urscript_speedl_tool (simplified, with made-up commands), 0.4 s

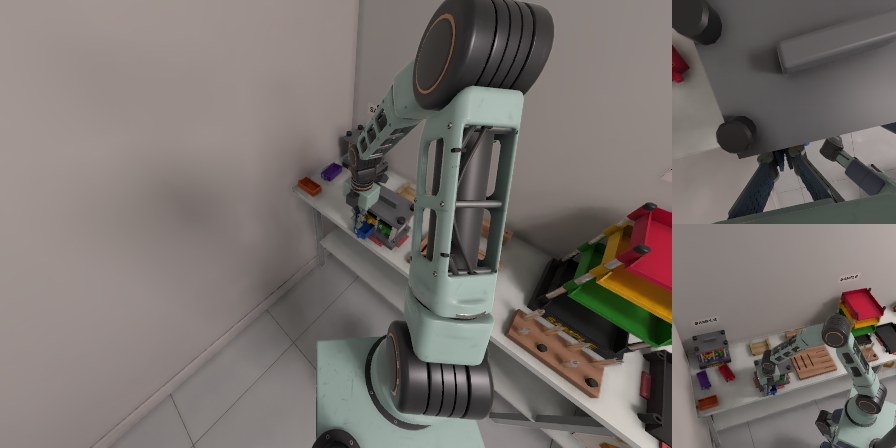R 77 613 501, 1 100 2, 72 1 -69, 1. Base. Camera 647, 0 78 63, 100 0 0

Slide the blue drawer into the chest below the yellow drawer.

speedl(in_tool([-0.001, -0.002, 0.000, 0.00, 0.00, 0.00]), a=5)
rq_move(219)
set_base([0.000, 0.000, 0.000])
